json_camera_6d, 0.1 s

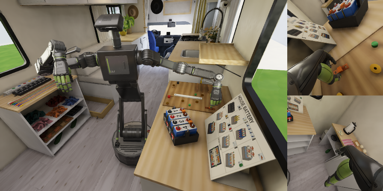R -422 -62 754, 6 83 56, 32 51 -79, 96, tips 15 -12 123, 21 106 124, 4 106 125, -13 107 122, -28 104 102. L 538 78 1039, 7 83 56, 37 -54 75, 21, tips 15 -22 124, 15 -72 125, 6 -44 74, -10 -40 66, -21 -39 59. Base. Camera 726, -7 -83 -56
{"right": {"position": [-0.422, -0.062, 0.754], "rotation": [0.944, -0.226, 0.239, 0.324, 0.513, -0.795], "gripper": 0.096, "thumb": [0.015, -0.012, 0.123], "index": [0.021, 0.106, 0.124], "middle": [0.004, 0.106, 0.125], "ring": [-0.013, 0.107, 0.122], "little": [-0.028, 0.104, 0.102]}, "left": {"position": [0.538, 0.078, 1.039], "rotation": [-0.926, -0.155, 0.345, 0.372, -0.541, 0.754], "gripper": 0.021, "thumb": [0.015, -0.022, 0.124], "index": [0.015, -0.072, 0.125], "middle": [0.006, -0.044, 0.074], "ring": [-0.010, -0.040, 0.066], "little": [-0.021, -0.039, 0.059]}, "base": [0.000, 0.000, 0.000]}

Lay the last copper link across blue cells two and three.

{"right": {"position": [-0.422, -0.062, 0.754], "rotation": [0.944, -0.227, 0.239, 0.324, 0.513, -0.795], "gripper": 0.096, "thumb": [0.015, -0.012, 0.123], "index": [0.021, 0.106, 0.124], "middle": [0.004, 0.106, 0.125], "ring": [-0.013, 0.107, 0.122], "little": [-0.028, 0.104, 0.102]}, "left": {"position": [0.540, 0.082, 1.043], "rotation": [-0.922, -0.161, 0.352, 0.380, -0.539, 0.751], "gripper": 0.021, "thumb": [0.015, -0.021, 0.124], "index": [0.015, -0.072, 0.125], "middle": [0.006, -0.043, 0.075], "ring": [-0.010, -0.040, 0.065], "little": [-0.021, -0.039, 0.059]}, "base": [0.000, 0.000, 0.000]}
